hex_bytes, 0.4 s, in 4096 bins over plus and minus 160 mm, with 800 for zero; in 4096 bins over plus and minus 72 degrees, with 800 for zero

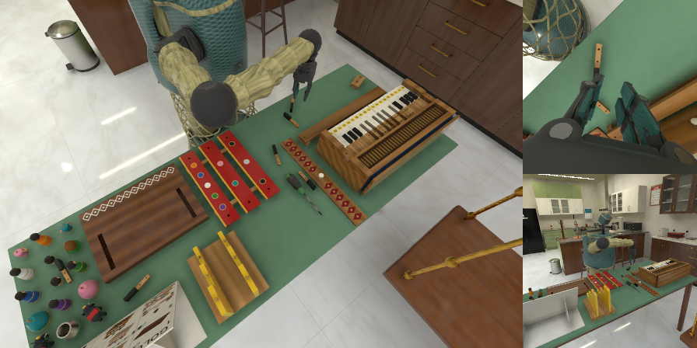R 164 786 841, 1 100 0, 94 -1 -33, 32. Base. Camera 890, -1 87 49, 100 1 0

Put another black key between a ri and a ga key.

7E668585A80880475BB78800800800
